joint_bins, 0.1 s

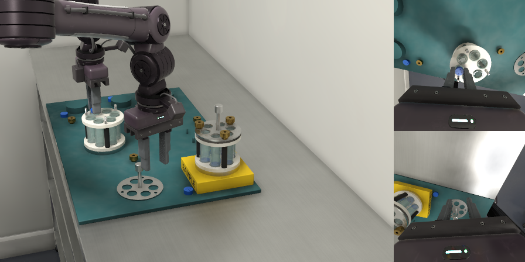R joints 123 60 -133 107 -72 11 22, 451 -336 131, -1 0 -100, -94 -34 1, 35. L joints 110 14 -116 111 -63 11 15, 390 19 111, 0 0 -100, 16 -99 0, 19. Torso joints 821. Base. Camera 173 -1420 748, 29 85 -44, 95 -32 0

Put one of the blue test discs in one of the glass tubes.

128 128 128 128 128 128 128 82 128 128 128 128 128 128 128 27 128 128 128 128
